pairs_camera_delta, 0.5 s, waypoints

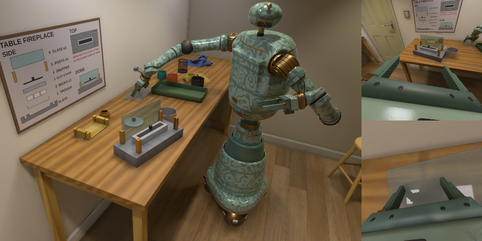R -306 -194 1784, -53 65 54, 28 -47 84, 90. L 337 -60 1066, -98 13 17, 14 -21 97, 110. Base. Camera 761, 6 -86 -50

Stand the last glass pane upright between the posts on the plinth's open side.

R: position x=-5 y=+38 z=-55 rotation rx=+0.7 ry=-6.6 rz=-4.3 grip=+1 | L: position x=-1 y=+0 z=+0 | base forward=+0 left=+0 turn_left=+0.0
